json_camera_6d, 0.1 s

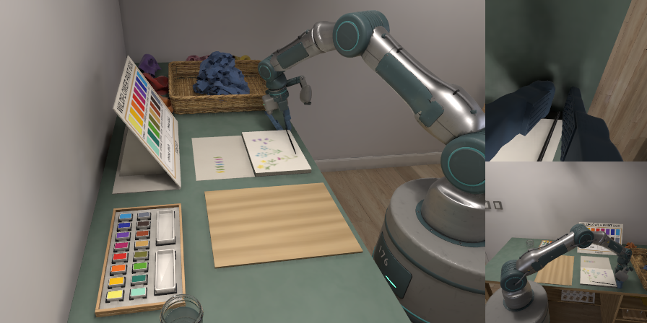R 165 -127 1399, 26 78 57, 95 -31 -2, 14. Base. Camera 671, 4 -83 -55
{"arm": {"position": [0.165, -0.127, 1.399], "rotation": [-0.164, -0.549, 0.820, 0.951, -0.308, -0.016], "gripper": 0.014}, "base": [0.000, 0.000, 0.000]}

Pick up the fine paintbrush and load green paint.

{"arm": {"position": [0.165, -0.127, 1.400], "rotation": [-0.164, -0.548, 0.820, 0.951, -0.309, -0.016], "gripper": 0.000}, "base": [0.000, 0.000, 0.000]}
